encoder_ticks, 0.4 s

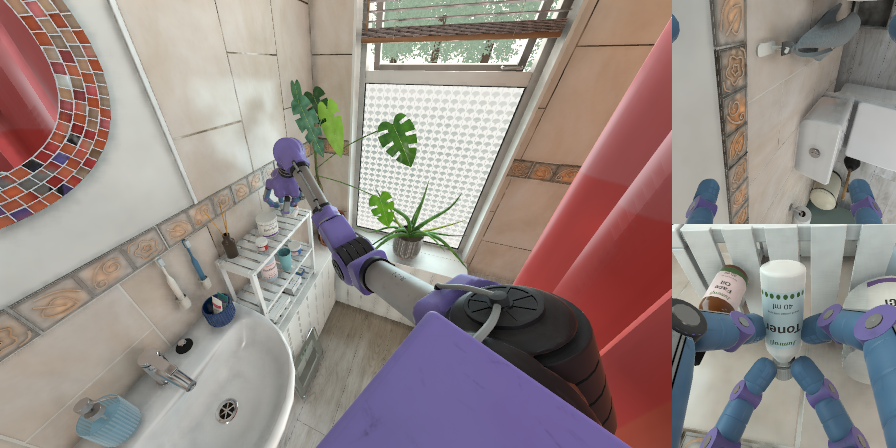R joints 55 18 65 55 -119 -34, 814 -438 503, 42 -1 -91, 37 92 15, 32, tips 0 -31 177, 29 1 177, 1 21 173, -24 1 175. L joints 41 128 139 -87 96 -98, 351 371 755, 41 15 -90, -22 -94 -25, 195, tips 0 110 179, 110 0 179, 0 -110 179, -110 0 179. Head -43 35. Camera 84 -60 971, 60 -55 -58, -68 -73 0
2677,2252,2791,2676,691,1665,32,0,-31,177,29,1,177,1,21,173,-24,1,175,2515,3509,3630,1059,3139,938,195,0,110,179,110,0,179,0,-110,179,-110,0,179,1560,2451

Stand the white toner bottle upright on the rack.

2548,2354,2947,2811,860,1613,17,0,-25,174,17,-8,172,0,20,172,-23,3,175,2514,3514,3630,1063,3136,938,195,0,110,179,110,0,179,0,-110,179,-110,0,179,1561,2451
